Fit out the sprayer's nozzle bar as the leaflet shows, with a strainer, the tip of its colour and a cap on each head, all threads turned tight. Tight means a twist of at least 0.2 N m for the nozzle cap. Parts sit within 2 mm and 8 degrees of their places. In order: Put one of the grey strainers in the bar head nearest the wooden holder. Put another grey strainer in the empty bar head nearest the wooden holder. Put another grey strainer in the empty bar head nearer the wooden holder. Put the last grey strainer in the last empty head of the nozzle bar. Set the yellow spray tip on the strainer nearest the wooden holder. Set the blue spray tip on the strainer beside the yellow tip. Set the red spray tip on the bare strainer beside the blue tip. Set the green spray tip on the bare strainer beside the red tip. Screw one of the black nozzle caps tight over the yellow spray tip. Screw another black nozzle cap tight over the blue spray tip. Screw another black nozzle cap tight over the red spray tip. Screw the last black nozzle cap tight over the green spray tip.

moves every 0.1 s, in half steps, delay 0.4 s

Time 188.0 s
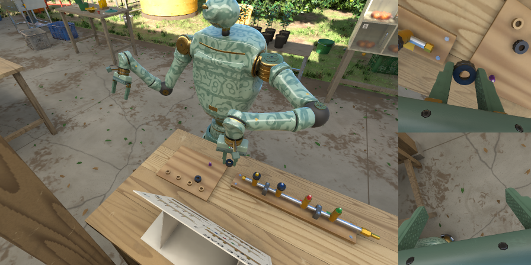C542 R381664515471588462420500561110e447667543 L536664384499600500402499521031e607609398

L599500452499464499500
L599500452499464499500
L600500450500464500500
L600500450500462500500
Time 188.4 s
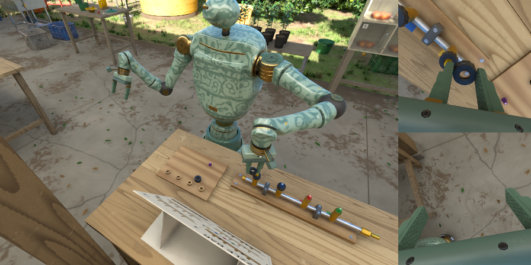C542 R381664515471588462420500561110e447667543 L558664373500600501400500492031e622606405

L599500452499462499500
L595502453499462499500
L589504456499464499500
L571506466499472499500
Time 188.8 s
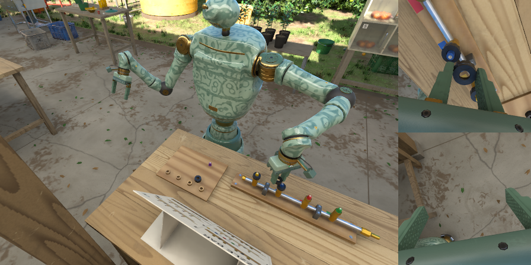C542 R381664515471588462420500561110e447667543 L579664363499600500406499465031e632603412

L548506477500480500500
L523502489500488500500
L506500497
hold
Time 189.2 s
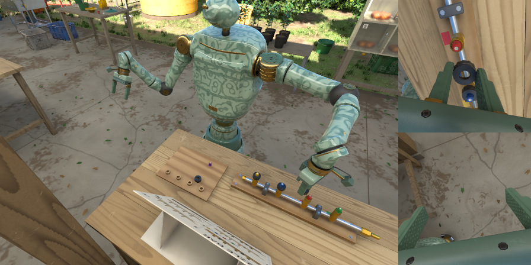C542 R381664515471588462420500561110e447667543 L600664353500600500420500441031e636602415

hold
hold
hold
L494506509
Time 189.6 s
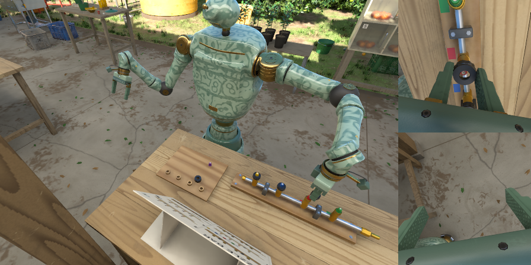C542 R381664515471588462420500561110e447667543 L607665349500600500426500433031e636602415

L490512513
L490516513
L492518509
L496520504
L499520501
